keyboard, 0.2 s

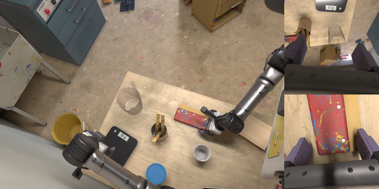R 148 1093 267, -52 82 24, 40 -1 91, 94. L -281 777 126, 0 97 25, -80 -15 59, 94. Camera 1128, -14 92 37, 99 16 0

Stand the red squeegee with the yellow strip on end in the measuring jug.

R> x40
